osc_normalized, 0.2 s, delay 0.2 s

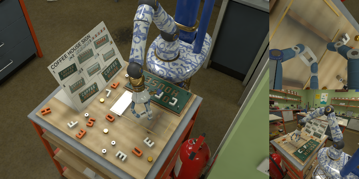R 560 135 71, 18 36 -92, 98 4 21, 54, tips 0 -33 147, 35 20 146, -28 17 147. Base. Camera 1217 479 1209, -53 -32 -79, -54 84 1

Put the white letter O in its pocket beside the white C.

[-0.321, 0.081, -0.005, 0.016, 0.005, 0.198, 0.44, 0.000, 0.000, 0.000, 0.000, 0.000, 0.000, 0.000, 0.000, 0.000, 0.000, 0.000, 0.000]
